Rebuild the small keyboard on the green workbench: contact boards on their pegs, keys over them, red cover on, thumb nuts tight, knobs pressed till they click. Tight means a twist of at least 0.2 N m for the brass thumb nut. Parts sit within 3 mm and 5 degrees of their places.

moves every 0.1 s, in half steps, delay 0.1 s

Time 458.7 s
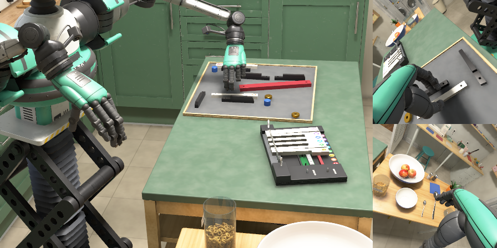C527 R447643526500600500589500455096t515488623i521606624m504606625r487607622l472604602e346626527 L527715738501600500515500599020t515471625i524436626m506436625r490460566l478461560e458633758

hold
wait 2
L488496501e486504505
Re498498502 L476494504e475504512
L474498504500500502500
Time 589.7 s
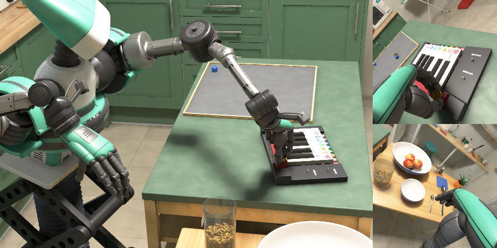C527 R447673526500600500589500455096t515488623i521606624m504606625r487607622l472604602e342644534 L553711611500600500450500413015t516468624i525438625m505437625r490459560l479460555e503646663

L500500502t501477491i497511496m500511495r500499497l500499498
Lt501479492i498510497m500510496l500499498e496492496
Lt501480493i498509497
L498498502500504500500t501481493m500509496r499499499l500499499
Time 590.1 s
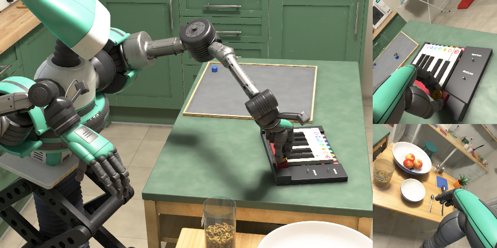C527 R447673526500600500589500455096t515488623i521606624m504606625r487607622l472604602e342643534 L553711611500600500450500413017t516469624i524438625m506436625r491459557l479459552e502645663

L500500502500526500500
L500498502500552500500t500481494r499499499
L500498502500576500500t500479493i498510497m500510496r500499499
L498498502500592500500t501475490i498512496m500512495e506472587
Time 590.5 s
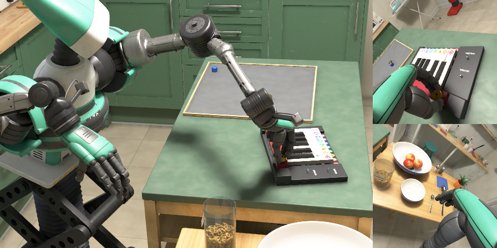C527 R447673526500600500589500455096t515488623i521606624m504606625r487607622l472604602e342643534 L553711611500600500435500424017t516469624i524438625m506436625r490458556l478458551e503643668

L498498502500602500500t501474490
L498498502500604500500t500475490e503492601
L500496502500604498500
L500496502498602498500e496508592
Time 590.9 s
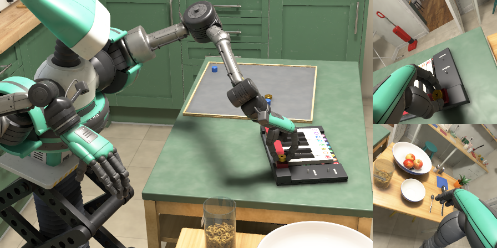C527 R447673526500600500589500455096t515488623i521606624m504606625r487607622l472604602e342644534 L553712611499600500401499485017t516469624i524438625m507436625r490457556l478458551e505639687

L500496502498600500500
L500496502500594500500t501477491
L500496502498584500500
L500496502498576500500t501478492i497511496m499512495e501528532
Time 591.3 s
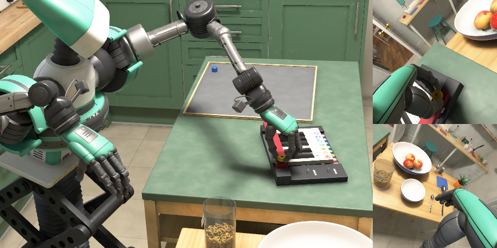C527 R447673526500600500589500455096t515488623i521606624m504606625r487607622l472604602e342643534 L553712611500600501416499554016t516468624i524438625m507435625r490457556l478458551e504643703

L500496502498570500500
L502496502498568500500
L502496504498568500500
L502496504500572500500
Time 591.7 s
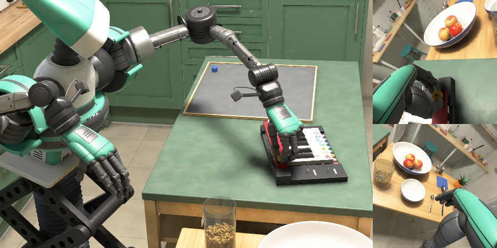C527 R447673526500600500589500455096t515488623i521606624m504606625r487607622l472604602e342643534 L553712612500600501455499589017t516468624i523437625m506435625r490457556l478458551e505650707

L502498502500578500500e513534467
L502498502500584500500
L502498502500592500500
L502498502500598502500
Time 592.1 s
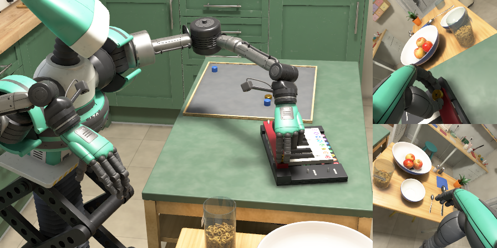C527 R447673526500600500589500455096t515488623i521606624m504606625r487607622l472604602e342643534 L553711612500600501510499600017t516468624i523437625m506435625r490457556l478458551e508658701

L500498502500590502500
L500498502500578500500
L500498502500564500500t499485496i499508498m500509497
L500498502502536500500t500497499i500502499m500502499
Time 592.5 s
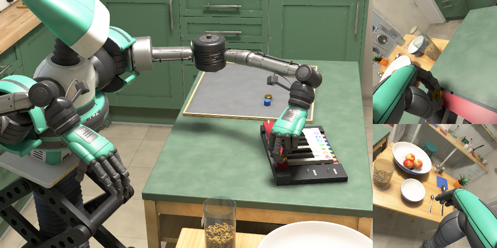C527 R447673526500600500589500455096t515488623i521606624m504606625r487607622l472604602e342643534 L554711612500600500568500573017t516468624i523437625m506435625r490457556l478458551e509663679

L498498502502506500500t500501500i500499500m500499500
L500498502502482500500t500501500i500498500e505490537
L500498502500462500500t500501500i500498500m500498500
L500496502500434500500t501502500i500497500m500498500
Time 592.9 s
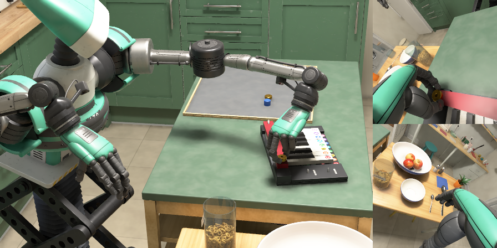C527 R447673526500600500589500455096t515488623i521606624m504606625r487607622l472604602e342643534 L554711612500600500575500566021t515470624i524435625m505433625r490457556l478458551e508662673

L500496500498414500500t501503500i500496500m500497500
L498494500498406500500i499497500e492478616
L496494500498404500500m500499500
L496494500496408500500t499503500i500501500m500501500r500500503l501502502
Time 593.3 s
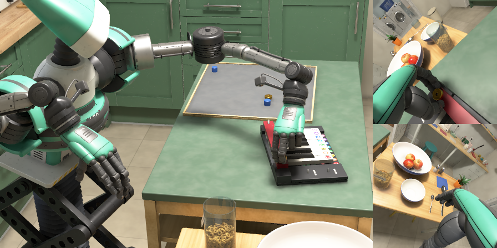C527 R447673526500600500589500455096t515488623i521606624m504606625r487607622l472604602e342643534 L554711612500600502529498596027t516473624i524431625m505430625r490457556l478458551e509659695

L496498498496416500500i500501500l501502503e483460551
L498498498496426500500r500500503
L498498498498432500500l500501502
L496498498498434500500m501500500r500503504l500502503
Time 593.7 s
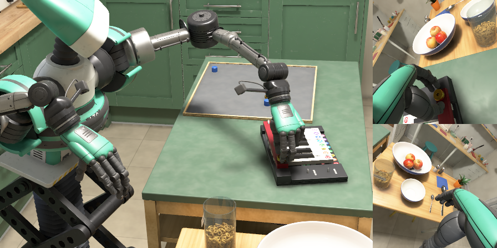C527 R447673526500600500589500455096t515488623i521606624m504606625r487607622l472604602e342643534 L553711612500600501468500595029t515475624i523431625m505431625r490457559l479460554e505651707

L498498498498436500500e491456491
L498498498500432500500i501499500r500502504l501501503
L498498498500426500500
L498500498500416500500r500500502
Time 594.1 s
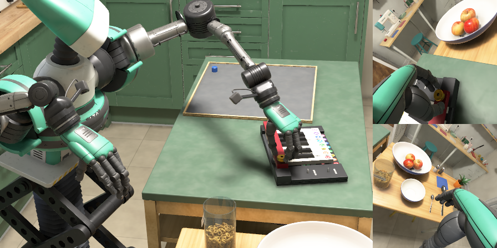C527 R447673526500600500589500455096t515488623i521606624m504606625r487607622l472604602e342643534 L553711612500600500427500569029t515475624i523431625m506431625r490460563l479462557e504643705

L500500498500406502500r500500502l500500501e510494439
L500500498500396502500r500500502
L500502498500390500500e507498404
L500500498502388500500l500499501
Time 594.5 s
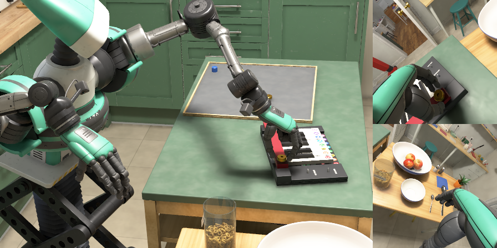C527 R447673526500600500589500455096t515488623i521606624m504606625r487607622l472604602e342644534 L553711612499600499400499509029t515475624i524431625m506431625r490460565l479462558e505640694

L498500498502388502500t500498500i500502500m500503500e496510389
L498504498502388502500t500495500i500504500m500505500l500499501
L498504498500392502500m500505500
L496506498500428502500t500496500i500504500m500505500
